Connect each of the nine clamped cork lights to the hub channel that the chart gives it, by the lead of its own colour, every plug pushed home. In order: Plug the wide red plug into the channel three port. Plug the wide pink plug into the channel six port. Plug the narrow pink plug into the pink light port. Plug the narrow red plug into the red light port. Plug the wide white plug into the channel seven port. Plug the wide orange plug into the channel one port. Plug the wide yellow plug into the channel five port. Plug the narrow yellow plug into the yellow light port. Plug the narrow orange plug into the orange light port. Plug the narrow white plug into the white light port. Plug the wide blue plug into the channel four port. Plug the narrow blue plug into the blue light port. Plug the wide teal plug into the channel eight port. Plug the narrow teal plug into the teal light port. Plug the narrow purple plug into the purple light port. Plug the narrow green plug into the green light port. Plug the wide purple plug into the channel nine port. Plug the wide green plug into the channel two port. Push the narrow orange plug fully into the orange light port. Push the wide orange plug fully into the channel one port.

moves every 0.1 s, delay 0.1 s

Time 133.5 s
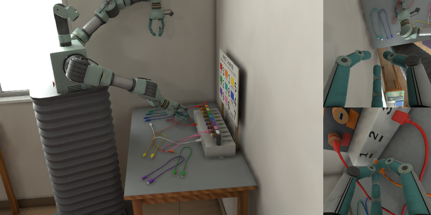C523 R527714714581559504441581498004t500498643i514503645m487503645e472642652 L490592763500600500537500407030t500523647i520489647m480489647e421548758

hold
R499498498
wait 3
R503497499501501500500
R507496499502501500500
R508496499
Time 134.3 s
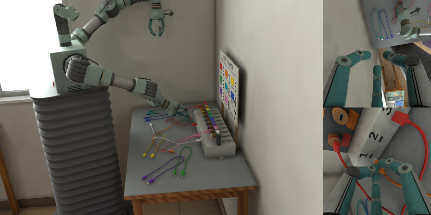C523 R528714714581559504441581499004t500498643i514503645m487503645e472642652 L490592763500600500537500407030t500523647i520489647m480489647e421548758

R507497499
R506497499
R505498499
R505498499
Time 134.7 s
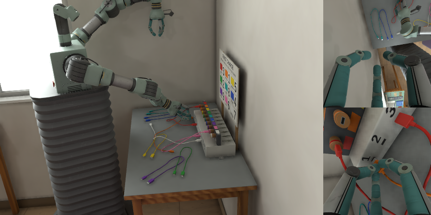C523 R530713714581559504441581500004t500498643i514503645m487503645e472641652 L490592763500600500537500407030t500523647i520489647m480489647e421548758

R505498499
hold
hold
hold
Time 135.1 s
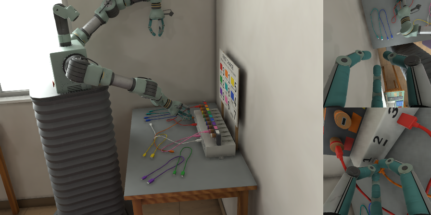C523 R531713714581559505441581500003t500499643i514504645m487504645e472641652 L490592763500600500537500407030t500523647i520489647m480489647e421548758

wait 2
R503498499t500506496i482494490m518493490
R505498499t500507496i481493490
R506498499m519493489
R506498498t500507496
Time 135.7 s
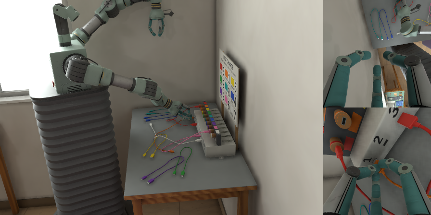C523 R532713714581559505441581500003t500499643i513504645m487504645e472641653 L490592763500600500537500407030t500523647i520489647m480489647e421548758

hold
R505498498
R503498498t500500499i486496493m514496493
R501498498t500489502i496501498m504501498
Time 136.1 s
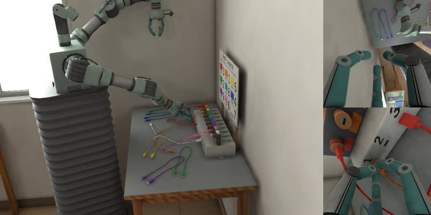C523 R532713714581559505441581500003t500499642i513504645m487504646e472641653 L490592763500600500537500407030t500523647i520489647m480489647e421548758

R497498498499501501500t500484504i503505501m496505501e500495503
R492499498499501503500t500481504i504506501m496506501e501496503
R487500498498500505500t500485503i504506501m496506501
R483501498498500506500t500501502i501503501m499502501
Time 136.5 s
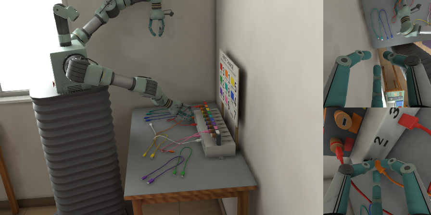C523 R531714714579561504439579499023t500480646i517509646m484509646e473640653 L490592763500600500537500407030t500523647i520489647m480489647e421548758

Rt500504500
R491499499t500506499i501500500
Rt500503499i498499499m502499499
Rt500507497i491494496m509495496
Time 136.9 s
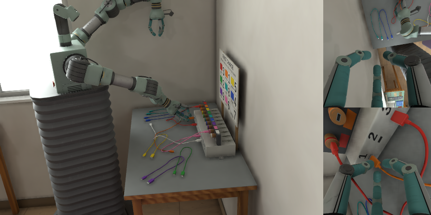C523 R527714714577564503436577498020t500485646i517510646m484510647e473640652 L490592763500600500537500407030t500523647i520489647m480489647e420548758

Rt500503500i497498500m504498499
Rt500503501i497498501m503498501
R499498499i499499502m501499502
Ri497498501m502498501
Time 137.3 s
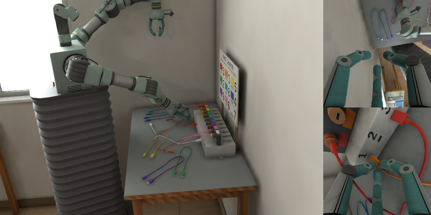C523 R527714714577564503436577498010t500489647i513508647m488507647e473640652 L490592763500600500537500407030t500523647i520489647m480489647e421548758

Rt500502499i498499499m502499499
R500498499t500500499i497498500m501499500
R504498499t500499500
R508498499
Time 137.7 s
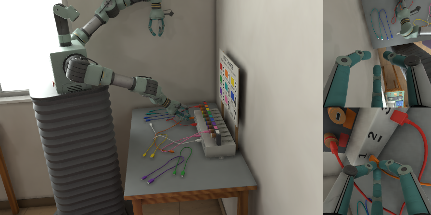C523 R528714714577564503436577498007t500490646i511506647m490506647e473640652 L490592763500600500537500407030t500523647i520489647m480489647e421548758

R511498500
R512498499
R512497499
R510497498i499496499
